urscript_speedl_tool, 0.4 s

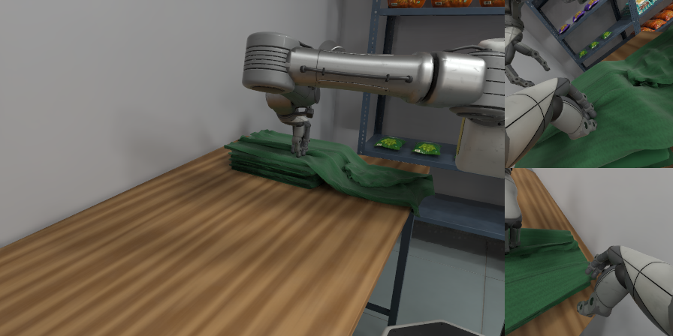R 161 313 1395, -3 100 0, -100 -3 -1, 59, tips 13 14 134, 25 88 135, 7 89 136, -11 89 131. L 152 397 1168, 2 100 3, -49 4 -87, 4, tips 17 -39 133, 24 -58 135, 7 -60 135, -11 -55 131. Base. Camera 475, 0 36 93, 100 0 0

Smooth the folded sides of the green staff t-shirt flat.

speedl(in_tool([0.000, 0.000, 0.000, 0.00, 0.00, 0.00]), a=5) # right
rq_move(110) # right
set_thumb([0.000, 0.000, 0.000]) # right
set_index([0.000, 0.000, 0.000]) # right
set_middle([0.000, 0.000, 0.000]) # right
set_ring([0.000, 0.000, 0.000]) # right
speedl(in_tool([0.001, -0.045, 0.002, 0.00, 0.00, 0.00]), a=5) # left
rq_move(245) # left
set_thumb([0.000, 0.000, 0.000]) # left
set_index([0.000, 0.000, 0.000]) # left
set_middle([0.000, 0.000, 0.000]) # left
set_ring([0.000, 0.000, 0.000]) # left
set_base([0.000, 0.000, 0.000])
